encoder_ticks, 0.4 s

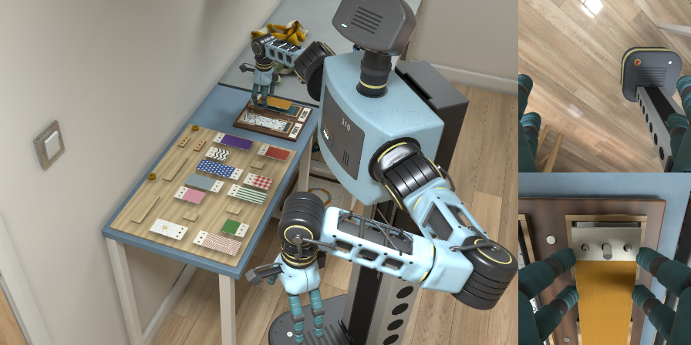R joints -43 40 65 59 56 -80 60, 24 -721 41, -1 -1 -100, -64 -77 1, 45, tips 19 -29 131, 19 32 131, -19 31 131, -19 -30 131. L joints 151 79 -131 113 107 -105 122, 384 369 397, 0 0 -100, 0 -100 0, 112, tips 19 66 131, 19 -66 131, -19 -66 131, -19 66 131. Torso joints 789. Base. Camera 676 936 1288, -27 -69 -67, -94 35 2
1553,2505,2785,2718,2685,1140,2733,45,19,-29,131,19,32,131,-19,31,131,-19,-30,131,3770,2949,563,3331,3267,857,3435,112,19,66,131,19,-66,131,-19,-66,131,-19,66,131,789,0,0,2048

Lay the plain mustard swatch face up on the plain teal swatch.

1568,2509,2772,2694,2681,1156,2724,47,19,-32,130,19,34,131,-19,34,131,-19,-32,131,3770,2949,563,3331,3268,857,3435,112,19,66,131,19,-66,131,-19,-66,131,-19,66,131,789,0,0,2048
